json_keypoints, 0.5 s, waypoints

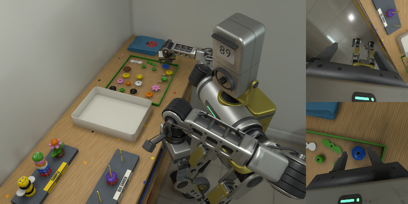R -5 -779 52, -13 -48 -87, -96 27 0, 60. L 358 186 400, 0 0 -100, 0 -100 0, 110. Base. Camera 563 589 1069, -24 -69 -69, -95 33 1
{"right": {"points": [10.1, -721.0, 156.0, 33.2, -789.5, 52.1, -44.1, -768.1, 51.8]}, "left": {"points": [358.0, 186.3, 519.8, 358.0, 121.3, 399.8, 357.9, 251.3, 399.7]}, "base": [0.0, 0.0, 0.000]}

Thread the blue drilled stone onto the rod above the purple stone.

{"right": {"points": [9.0, -721.8, 127.3, 32.1, -790.2, 23.4, -45.3, -768.9, 23.2]}, "base": [0.0, -0.1, 0.000]}
